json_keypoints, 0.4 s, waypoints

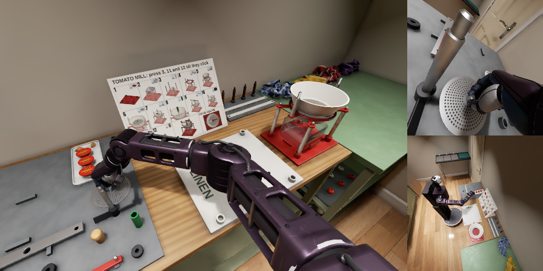R 526 183 28, 0 0 -100, 26 96 0, 3, tips 13 31 104, 20 49 106, 5 45 105, -8 34 53, -17 32 48. Base. Head -14 41. Camera 134 -21 530, 73 -18 -66, -24 -97 0
{"arm": {"points": [525.5, 183.0, 148.3, 522.7, 172.0, 28.3, 528.8, 194.2, 28.3], "thumb": [12.8, 31.3, 104.1], "index": [20.3, 48.7, 105.6], "middle": [5.4, 45.1, 104.8], "ring": [-8.4, 33.5, 53.2], "little": [-17.4, 32.5, 48.0]}, "base": [0.0, 0.0, 0.000], "head": [-0.244, 0.715]}

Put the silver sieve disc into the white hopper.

{"arm": {"points": [525.0, 183.8, 176.4, 522.5, 174.2, 56.4, 527.8, 193.5, 56.4], "thumb": [14.0, 40.7, 100.9], "index": [18.4, 41.1, 102.6], "middle": [4.4, 41.8, 102.8], "ring": [-8.3, 33.4, 50.1], "little": [-17.1, 32.5, 44.9]}, "base": [0.0, 0.2, 0.000]}
